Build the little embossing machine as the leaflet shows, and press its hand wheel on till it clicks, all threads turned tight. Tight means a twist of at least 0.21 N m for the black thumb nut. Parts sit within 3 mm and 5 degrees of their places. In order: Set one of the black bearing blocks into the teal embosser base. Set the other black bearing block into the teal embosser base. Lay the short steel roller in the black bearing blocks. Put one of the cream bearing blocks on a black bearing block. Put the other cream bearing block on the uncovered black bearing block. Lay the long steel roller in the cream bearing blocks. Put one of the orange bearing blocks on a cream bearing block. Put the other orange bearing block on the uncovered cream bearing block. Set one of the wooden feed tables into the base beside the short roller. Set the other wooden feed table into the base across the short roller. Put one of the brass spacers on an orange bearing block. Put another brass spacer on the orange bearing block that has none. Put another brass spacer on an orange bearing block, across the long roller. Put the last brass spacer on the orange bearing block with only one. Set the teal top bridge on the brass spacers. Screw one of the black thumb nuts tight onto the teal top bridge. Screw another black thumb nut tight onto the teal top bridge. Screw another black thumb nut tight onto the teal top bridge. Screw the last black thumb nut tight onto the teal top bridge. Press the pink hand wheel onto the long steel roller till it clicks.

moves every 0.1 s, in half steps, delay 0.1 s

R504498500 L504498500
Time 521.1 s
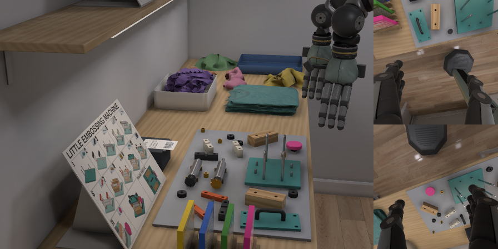C521 R607631664500600500452500412126t500425645i523574647m500574647r477574647e671547705 L596617567500600499548501588126t500576645i523426647m500426647r477426647e660539527

B503502502
B511507509
B522515518
B533522526
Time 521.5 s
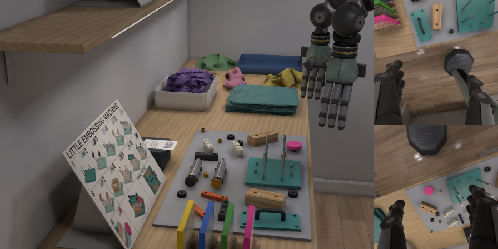C521 R604630662499600499454499411126t500425645i523574647m500574647r477574647e668547705 L595616564500600499547501588126t500576645i523426647m500426647r477426647e659539526

B541528532
B547532537
R500500500 B550535540
B550535540
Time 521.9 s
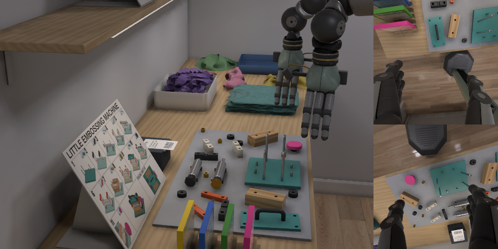C521 R577631647500600500463500407126t500425645i523574647m500574647r477574647e641547697 L577617549500600499537500593126t500576645i523426647m500426647r477426647e648539518

B549534539
B546532537
B538527531
B531521525
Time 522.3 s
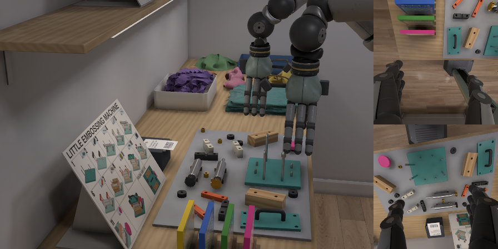C521 R550631626500600500474500403126t500425645i523574647m500574647r477574647e607547683 L562617529500600500526500596126t500576645i523426647m500426647r477426647e636539507

B521514517
B511507509
hold
hold
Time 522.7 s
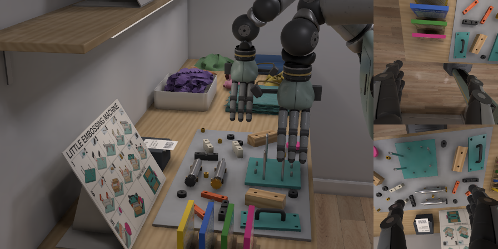C521 R541631618500600500478500402126t500425645i523574647m500574647r477574647e592546676 L557617521500600500522500598126t500576645i523426647m500426647r477426647e632539501

hold
hold
hold
hold
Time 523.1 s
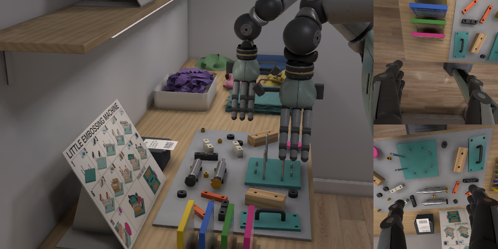C521 R542631618500600500478500402126t500425645i523574647m500574647r477574647e593547676 L558617522500600499522500597126t500576645i523426647m500426647r477426647e631539501

hold
hold
E496502
E476511
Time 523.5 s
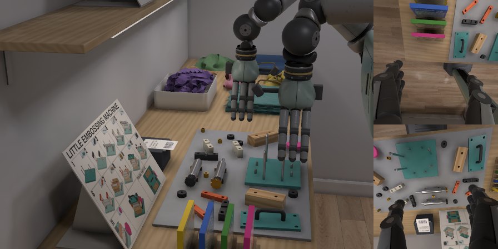C521 R542631618500600500478500402126t500425645i523574647m500574647r477574647e592547676 L558617521500600500522500597126t500576645i523426647m500426647r477426647e631539501

L500500500 E445524
R502500501 E415538
E398546
E402544
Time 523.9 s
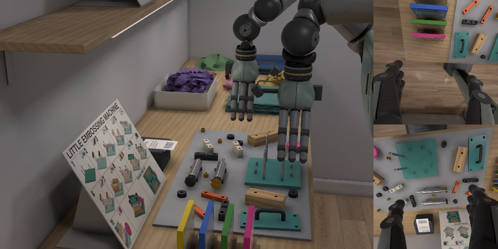C521 R542631618500600500478500402126t500425645i523574647m500574647r477574647e592547676 L558617521500600500522500597126t500576645i523426647m500426647r477426647e631539501

E424534
hold
hold
hold
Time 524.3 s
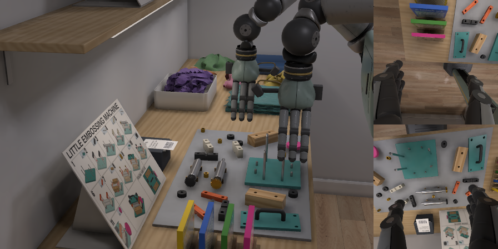C521 R542631618500600500478500402126t500425645i523574647m500574647r477574647e592547676 L558617521500600499522500597126t500576645i523426647m500426647r477426647e631539501

hold
hold
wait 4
L504500499502498501500
L505502497504496501500
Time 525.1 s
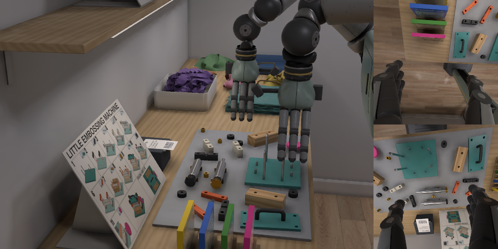C521 R542631618500600500478500402126t500425645i523574647m500574647r477574647e592547676 L558617521500600500522500598126t500576645i523426647m500426647r477426647e631539501

L505504495507496503500
L505506495507494504500
L504508493509492504500
L504510493511492504500
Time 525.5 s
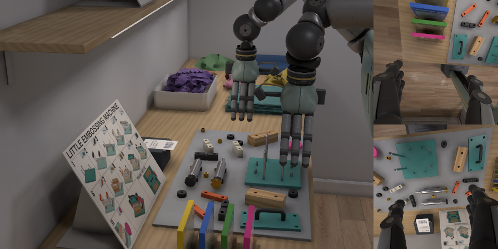C521 R542631618500600500478500402126t500425645i523574647m500574647r477574647e592547676 L558618520498600505518495598126t500576645i523426647m500426647r477426647e633542497

L505512495513492503500
L503516495515490505500
L501518498515490505500
L500520502517492504500e508550465
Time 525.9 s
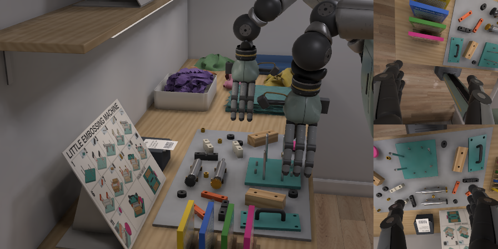C521 R542631618500600500478500402126t500425645i523574647m500574647r477574647e592547676 L558622518494599516511485598126t500576645i523426647m500426647r477426647e636549491

L499524506519492504500e505558462
L496526511519492504500e503562462
L493528516521492503500e500564465
L491530523521494503500e494568466
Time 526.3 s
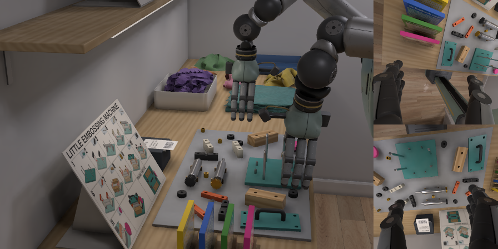C521 R542631618500600500478500402126t500425645i523574647m500574647r477574647e592547676 L557627520490595530506471595126t500576645i523426647m500426647r477426647e638561484

L488528529521496503500e487568470
L485528541523500503500e479572472
L482528547523500501500e472572476
L482526556520502499500e462572480
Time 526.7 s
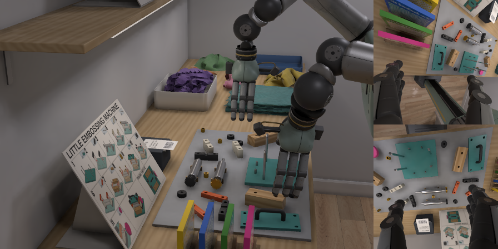C521 R542631618500600500478500402126t500425645i523574647m500574647r477574647e592547676 L554634527488588546505454589126t500576645i523426647m500426647r477426647e636576477

L484522561520504497500e456566486
L485518567520508497500e451562491
L486514571518510496500e442556497
L489512577513512495500e434550501
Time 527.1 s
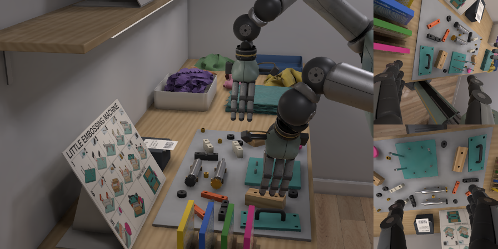C521 R542631618500600500478500402126t500425645i523574647m500574647r477574647e592547676 L550639538491581558506443582126t500576645i523426647m500426647r477426647e627591474

L492508580511512495500e434540507
L497506581509514494500e431528512
L500502578505516495500
L501500576501518494500
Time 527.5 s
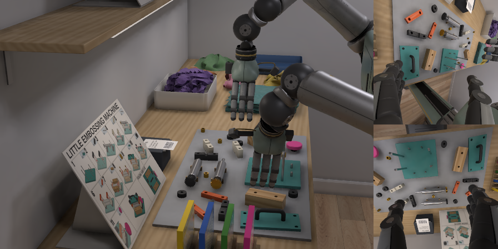C521 R542631618500600500478500402126t500425645i523574647m500574647r477574647e592547676 L548641557502575566512435575126t500576645i523426647m500426647r477426647e613599475

L503496573497518495500e424502526
L504494567493516496500e429482529
L507492564489516498500e432470533
L509492555487516499500e436466536
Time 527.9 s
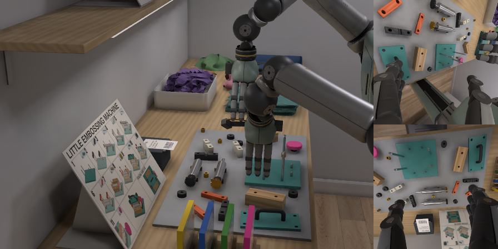C521 R542631618500600500478500402126t500425645i523574647m500574647r477574647e592547676 L548641572513577563519436575126t500576645i523426647m500426647r477426647e597599481

L509494545484514500500e441460539
L506492535482510502500e453450538
L504492528480508503500e460444538
L505492519478506503500e464446539
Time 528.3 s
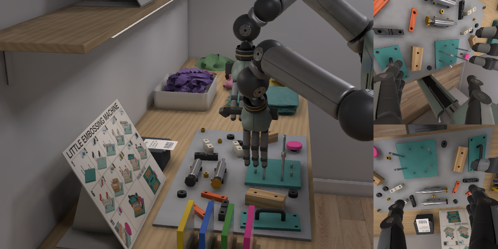C521 R542631618500600500478500402126t500425645i523574647m500574647r477574647e592547676 L549640581519584551526446580126t500576645i523426647m500426647r477426647e585590488

L503490512477504506500e472440539
L499490504477504507500e482436537
L497488497475502508500e486436538
L494488493475498508500e492438537
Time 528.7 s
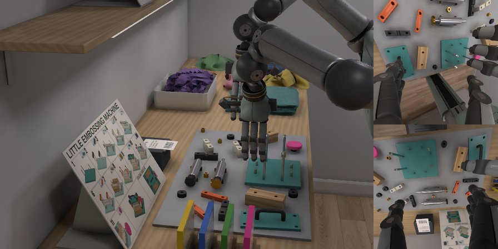C521 R542631618500600500478500402126t500425645i523574647m500574647r477574647e592547676 L549639583517592535531461587126t500576645i523426647m500426647r477426647e579577496

L493486489477496507500e500440533
L492484483479496507500e503444532
L493484481480496509500e507448529
L493484481481494508500e510450526
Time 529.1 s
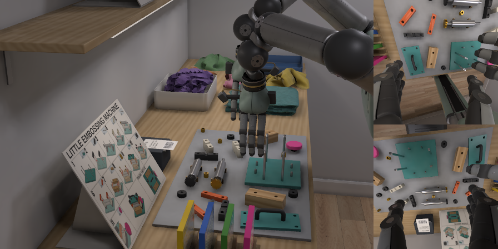C521 R542631618500600500478500402126t500425645i523574647m500574647r477574647e592547676 L546636579511597520530478593126t500576645i523426647m500426647r477426647e579564503

L493482481483494508500e512454526
L492482481483494508500e512460524
L493482481485494508500e513466522
L494484483489494507500e512470518
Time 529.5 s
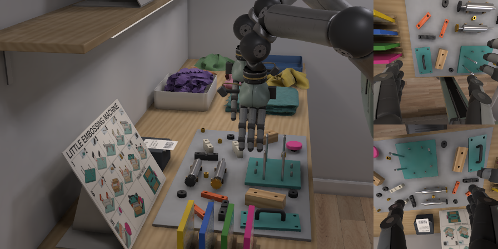C521 R542631618500600500478500402126t500425645i523574647m500574647r477574647e592547676 L544633575505600508526491596126t500576645i523426647m500426647r477426647e582554508

L496486484491494506500e510476514
L497488488491496506500e507482513
L500490492493498504500e505486511
L501494496497498503500e502492508
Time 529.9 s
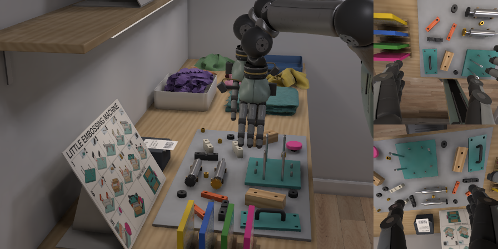C521 R542631618500600500478500402126t500425645i523574647m500574647r477574647e592547675 L543631571501600501523499597126t500576645i523426647m500426647r477426647e585549511

L502496500
hold
hold
hold
hold
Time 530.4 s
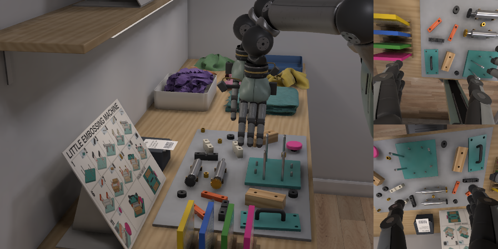C521 R542631618500600500478500402126t500425645i523574647m500574647r477574647e592547675 L543630570500600500522500597126t500576645i523426647m500426647r477426647e586548511

L505496503
hold
L505498503
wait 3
R502500501
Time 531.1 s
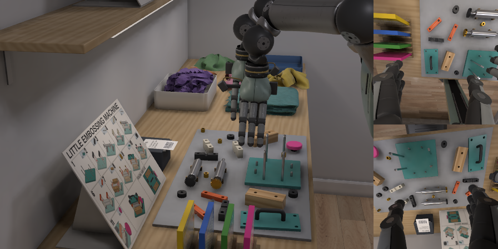C521 R542631618500600500478500402126t500425645i523574647m500574647r477574647e592547676 L543630571500600500522500597126t500576645i523426647m500426647r477426647e586548511

Re495500497 Le495494503
hold
Re492492500 Le490490502
Re488490501 L502500501e488486501
Re486488503 Le486484501
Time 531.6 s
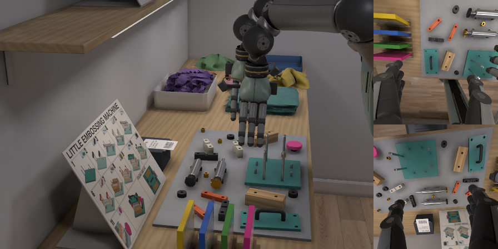C521 R542631618500600500478500402126t500425645i523574647m500574647r477574647e592546676 L543630571500600500522500597126t500576645i523426647m500426647r477426647e586546511

Re486490501 Le485484499
Re488486501 L504500501500500500500e485482499
Re486484501 Le485480499
Re486484501 Le484478500
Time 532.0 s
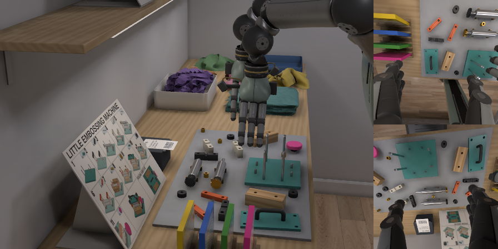C521 R542631618500600500478500402126t500425645i523574647m500574647r477574647e589542677 L543630571500600500522500597126t500576645i523426647m500426647r477426647e583542511

R502500501e484484502 Le482476502
Re484482500 Le482476502
Re484482500 Le482476502
Re485482499 Le482476502
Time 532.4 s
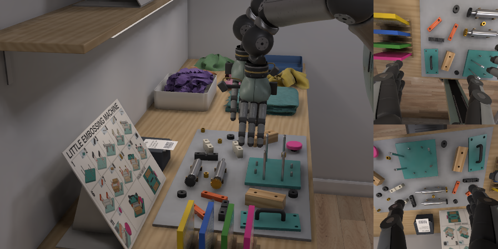C521 R542631618500600500478500402126t500425645i523574647m500574647r477574647e586538677 L543630571500600500522500598126t500576645i523426647m500426647r477426647e580537511

Re485482499 Le482476502
Re485484499 Le482476504
Re485484497 Le482476504
Re487484497 Le482478504
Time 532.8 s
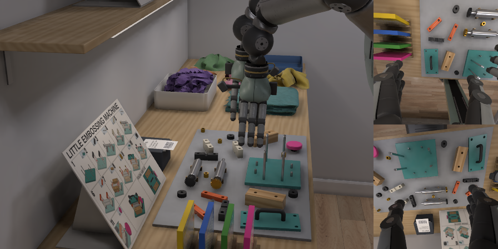C521 R542631618500600500478500402126t500425645i523574647m500574647r477574647e583534678 L543630571500600500522500598126t500576645i523426647m500426647r477426647e577531511

Re487484497 Le482478504
R503498503e487484497 Le483478506
Re489486496 L503496503e483480506
Re491488496 Le485482506
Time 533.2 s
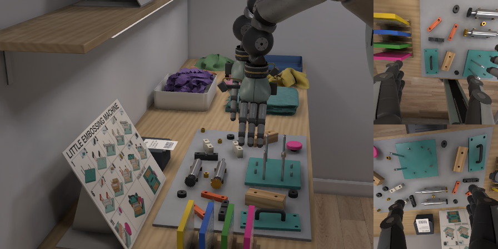C521 R542631618500600500478500402126t500425645i523574647m500574647r477574647e580530677 L543630571500600500522500598126t500576645i523426647m500426647r477426647e573526512

Re491490496 Le487484505
Re493492496 L504498501e489488505
R502496501e495494495 Le493490504
Re495496495 Le493492504
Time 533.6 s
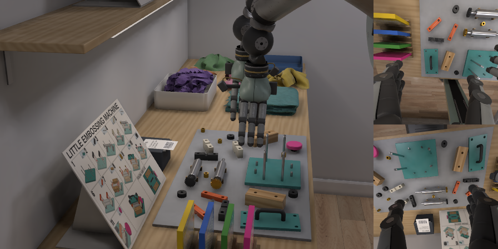C521 R542631618500600500478500402126t500425645i523574647m500574647r477574647e579527677 L543630571500600500522500598126t500576645i523426647m500426647r477426647e571523513

hold
hold
hold
hold
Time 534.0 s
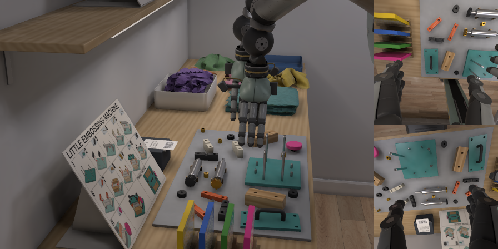C521 R542631618500600500478500402126t500425645i523574647m500574647r477574647e578526677 L543630571500600500522500598126t500576645i523426647m500426647r477426647e570522513

hold
Li500496498r500496498
Li500487494r500487494
Li500482490r500482490
Li500476485r500476485
Li500484489r500484489
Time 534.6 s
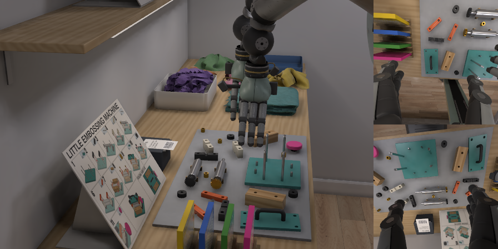C521 R542631618500600500478500402126t500425645i523574647m500574647r477574647e578526677 L543630571500600500522500598126t500576645i523416642m500426647r477416642e570522513

Li500489491r500489491
hold
hold
hold
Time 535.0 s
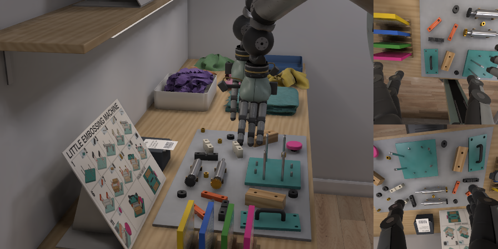C521 R542631618500600500478500402126t500425645i523574647m500574647r477574647e578526677 L543630571500600500522500598126t500576645i523399630m500426647r477399630e570522513

Ri500504498r500504498 Li500499500r500499500
Ri500513494r500513494
Ri500518490r500518490
Ri500524485r500524485
Ri500516489r500516489
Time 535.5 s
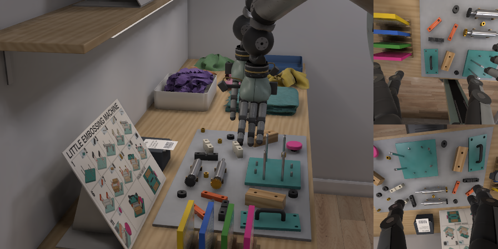C521 R542631618500600500478500402126t500425645i523584642m500574647r477584642e578526677 L543630571500600500522500598126t500576645i523397629m500426647r477397629e570522513

Ri500512491r500512491
hold
hold
hold
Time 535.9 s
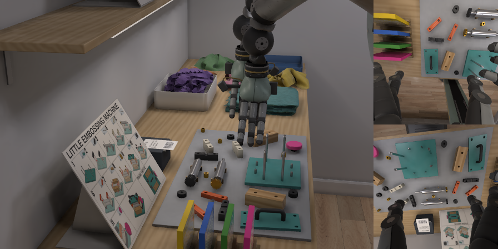C521 R542631618500600500478500402126t500424645i523602629m500574647r477602629e578526677 L543630571500600500522500598126t500576645i523397629m500426647r477397629e570522513

Li500503503r500503503
Li500512509r500512509
Li500517512r500517512
Li500521513r500521513
Li500519510r500519510
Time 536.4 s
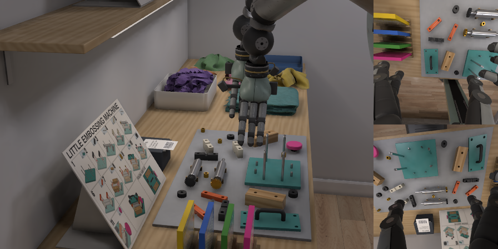C521 R542631618500600500478500402126t500424645i523603629m500574647r477603629e578526677 L543630571500600500522500598126t500576645i523407637m500426647r477407637e570522513

hold
hold
hold
R498508511498508500500t500501500m500499500
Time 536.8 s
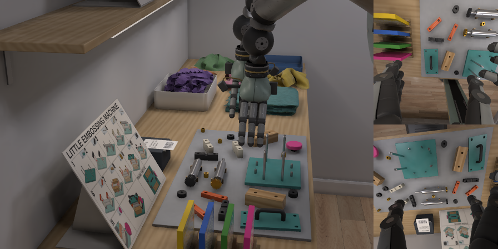C521 R542631618500600500478500402126t500424645i523603629m500574647r477603629e578526677 L543630571500600500522500598126t500576645i523425646m500426647r477425646e570522513

R493520522498518500500t500505500m500495500 L500498502t500498500i500502500m500502500r500502500
R483538541496534499500t500508500m500492500 L491498506500494500500t500495500i500506500m500505500r500506500
R475554557494550499500t500510500m500490500 L480502509500484500500t500492500i500509500m500508500r500509500e485516506
R469566569494560499500t500510500m500490500 L462516515500468500500t500490500i500510500m500510500r500510500e471538509
